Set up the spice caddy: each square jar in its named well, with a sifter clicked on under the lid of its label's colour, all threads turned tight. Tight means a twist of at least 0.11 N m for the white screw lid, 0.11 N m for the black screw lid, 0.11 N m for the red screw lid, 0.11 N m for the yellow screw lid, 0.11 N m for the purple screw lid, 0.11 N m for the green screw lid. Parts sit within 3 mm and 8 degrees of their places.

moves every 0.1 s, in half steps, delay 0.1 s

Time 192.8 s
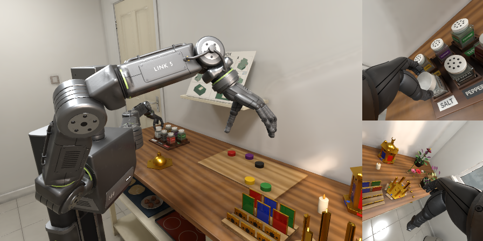C517 R538548383500600500596500471081t513490603i518589604m503590605r489590602l476588586e446527368 L455634658499600501429500429042t512489605i520435605m505435605r491464547l482465542e427591570

L500500497499410499500t501501500i500498500m500498500e454438483
L500500497500390500500t501501500i500497500m500497500
L499500496501378499500t501504500i500495500m500495500
L499500496501372499500i500495500m500495500r500501503l500500502
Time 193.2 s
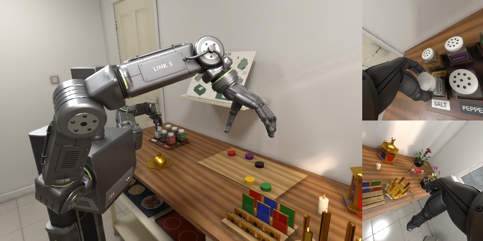C517 R538548383500600500596500471081t513490603i518589604m503590605r489590602l476588586e446527368 L455634658498600499473499404047t513492604i520432605m505432605r492465547l482465542e419583568

L499500499503370497500t500502500i500497500l501502503
L500498500503372500500r500501506l501502505
L499498499503394500500r500500504l500501503
L499498499503420500500t500499500
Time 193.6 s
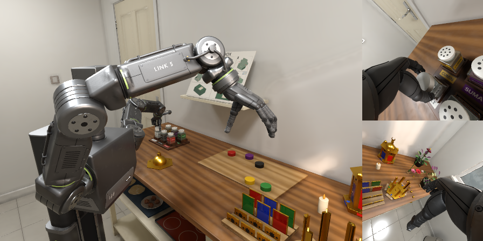C517 R538548383500600500596500471081t513490603i518589604m503590605r489590602l476588586e446527368 L455635658499600499544499410054t513494604i520428606m505428605r492467552l482467546e432574569

L497498497500440500500r500500502l500500501
L497498497500448500500l500500501
L496502498500450500500r500500502l500500501
L500500497500460500500l500500501e598578496
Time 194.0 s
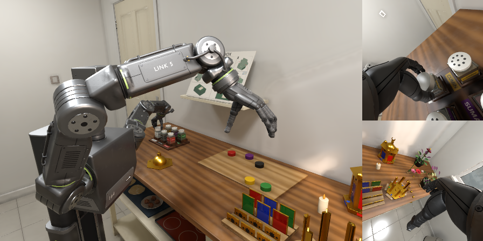C517 R538548383500600500596500471081t513490603i518589604m503590605r489590602l476588586e446527368 L455635658499600499573500432053t513494604i520428606m505428605r492466554l482467548e444579571

L504496496l501500501
Ll501500501
Ll500500501
Ll500500501
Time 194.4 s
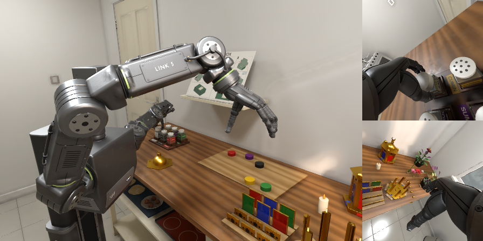C517 R538548383500600500596500471081t513490603i518589604m503590605r489590602l476588586e446527368 L455635658500600499582500442053t513494604i520428606m505428605r492466555l482467549e457589570

hold
hold
R499500499
L497500497
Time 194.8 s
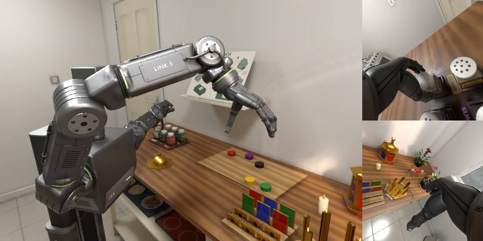C517 R538548383500600500596500471081t513490603i518589604m503590605r489590602l476588586e446527368 L455635658499600499582500442053t513494604i520428606m505428605r492466555l482467550e457589570

L497500497
hold
L499500496
hold
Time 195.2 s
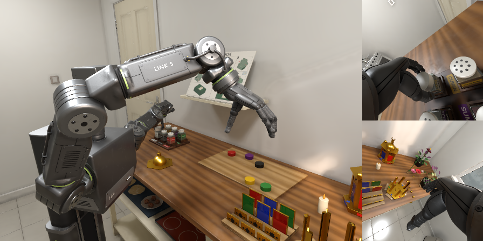C517 R538548383500600500596500471081t513490603i518589604m503590605r489590602l476588586e446527368 L455635658499600499582500442053t513494604i520428606m505428605r492466555l482467550e457590570

hold
hold
L492498497500504500500t499497500i500502500m500503500e472476505
L489496497500514500500t499491500i500508500m500508500e443446507
L489492497500534500500t500488500i500511500m500512500
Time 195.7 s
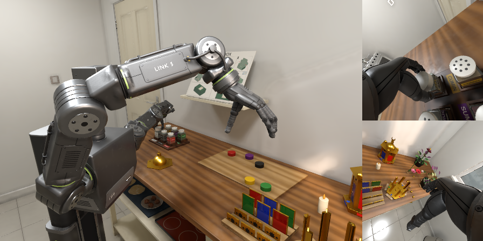C517 R538548383500600500596500471081t513490603i518589604m503590605r489590602l476588586e446527368 L455635658499600499581500442050t513492604i520429606m505430605r492466555l482467550e456589570

L496492496501558499500t500489500i500512500m500512500
L499492496500588497500t500499500i500501500m500501500
L500494494500612497500t500493499i499501499m500501498
L497496494500626497500t500488498i499502499m500503498r500500498l500500498
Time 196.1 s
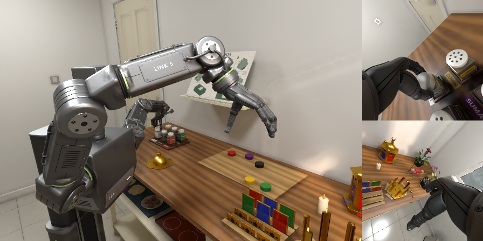C517 R538548383500600500596500471081t513490603i518589604m503590605r489590602l476588586e446527368 L454635658499600499556500417043t513490605i520435606m505435606r492466555l482467550e441576570

L497498494500632497500t500486498i499505499m500506498l501500498
L496498496501634499500t499488498r500500497
L496498498501632499500t499488498i499508499m500508498l501500498
L494498500501624499500r500500498
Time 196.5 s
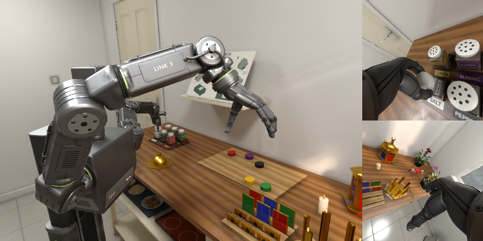C517 R538548383500600500596500471081t513490603i518589604m503590605r489590602l476588586e446527368 L455634658498600499485499401041t513488605i520434605m505434605r492466553l483467548e422575568

L496498501501614499500r500500498l500500498
L499500499503594497500
L499500496503560497500i500506499r500500498l500500498
L500500494501530499500
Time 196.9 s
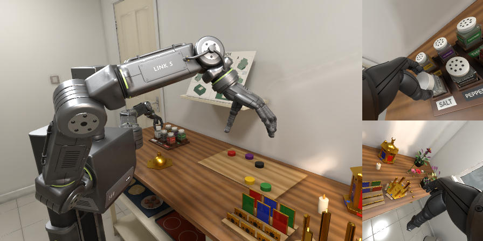C517 R538548383500600500596500471081t513490603i518589604m503590605r489590602l476588586e446527368 L454634658499600500431500428041t513488605i520435605m505434605r492467551l482467546e423589570

Lt500487498r500500498l500499498
hold
hold
Lr500499499l500499499
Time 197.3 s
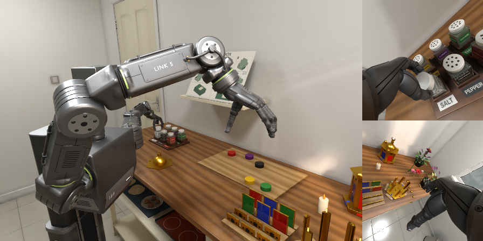C517 R538548383500600500596500471081t513490603i518589604m503590605r489590602l476588586e446527368 L454635658499600501425500434041t513488604i520435605m506434605r492467548l482466544e428591571

Lt500489499i499505500m500505499
L497496497500494500500t500496500i500502500m500502500
L499496499500486500500t500501500i500499500m500499500r500501501l500501501
L499496499500464500500t500501500m500499500
L499496499500440500500t500501500i500498500m500498500
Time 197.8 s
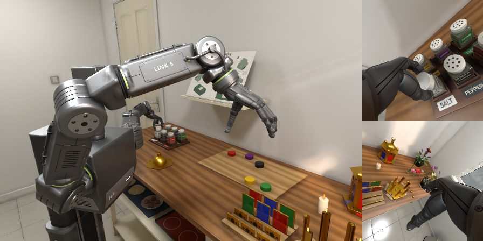C517 R538548383500600500596500471081t513490603i518589604m503590605r489590602l476588586e446527368 L455635658499600500428500430044t513490605i520434605m506433605r492466548l482466543e427591570

L499496496500410500500t500502500i500497500m500498500e450438484
L499498496501388499500t500505500i500494500m500495500
L500500494501374499500t500503500r500500502l501501502
L500500497501368499500r500499504l501501504
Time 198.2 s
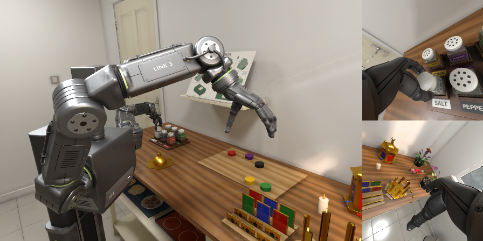C517 R538548383500600500596500471081t513490603i518589604m503590605r489590602l476588586e446527368 L454634658498600499472499404051t513493605i520430605m506430605r492467549l482466544e419582568

L499500499501366499500r500500504
L499500501503368500500l500500503
L499500499503392500500r500500502l500500502
L500498497503420500500
